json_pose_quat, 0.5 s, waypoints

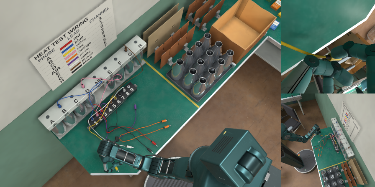R 417 127 46, -45 20 -87, -80 34 49, 23, tips 0 29 105, 12 7 135, -14 8 138. Base. Camera 204 224 1505, 21 -33 -92, -84 -54 1
{"arm": {"position": [0.417, 0.127, 0.046], "rotation": [0.136, 0.534, -0.807, -0.214], "gripper": 0.023, "thumb": [0.000, 0.029, 0.105], "index": [0.012, 0.007, 0.135], "middle": [-0.014, 0.008, 0.138]}, "base": [0.000, 0.000, 0.000]}

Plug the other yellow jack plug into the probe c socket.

{"arm": {"position": [0.532, 0.091, 0.133], "rotation": [-0.041, 0.559, -0.828, 0.003], "gripper": 0.008, "thumb": [0.000, 0.029, 0.104], "index": [0.005, 0.003, 0.130], "middle": [-0.002, 0.001, 0.128]}}
